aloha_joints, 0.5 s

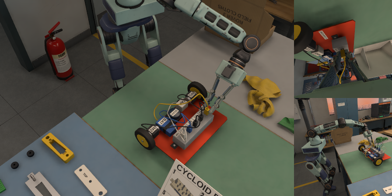R joints -2 76 46 51 86 -88 -62, 735 34 127, 27 -69 -67, 93 36 0, 17. Torso joints 408. Base. Camera 1275 -473 1029, -59 26 -77, 43 90 -2
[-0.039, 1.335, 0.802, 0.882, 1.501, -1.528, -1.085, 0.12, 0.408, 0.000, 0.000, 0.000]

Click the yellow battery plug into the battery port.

[-0.043, 1.381, 0.796, 0.848, 1.502, -1.497, -1.086, 0.00, 0.407, 0.000, 0.000, 0.000]
